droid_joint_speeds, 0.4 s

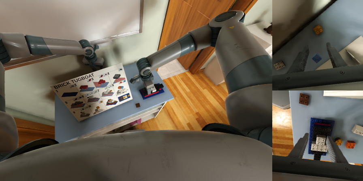R joints 89 22 -120 118 73 -74 -5, 474 -118 94, 5 -16 -99, 96 26 0, 56. L joints 90 36 -118 93 82 -58 48, 657 238 95, 12 0 -99, -22 -98 -2, 56. Torso joints 772. Base. Head -5 61. Camera 122 -5 719, 49 -4 -87, -9 -100 0

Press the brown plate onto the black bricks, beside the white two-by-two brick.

[-0.26, -0.13, 0.05, 0.17, -0.28, 0.11, 0.54, 0.56, -0.13, -0.13, 0.01, -0.14, -0.40, 0.13, 0.67, 0.56, 0.002, 0.000, 0.000, 0.000, 0.00, 0.00]
